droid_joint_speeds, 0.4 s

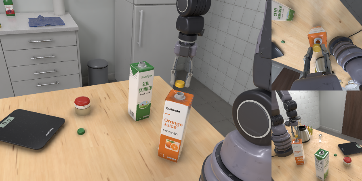R joints -9 7 139 0 34 -138, 254 40 1178, -1 0 -100, -55 -84 1, 26. Camera -237 324 1461, 82 -26 -51, -27 -96 5

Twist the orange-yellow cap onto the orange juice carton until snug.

[0.05, 0.01, 0.04, 0.00, -0.05, -0.10, 1.00]
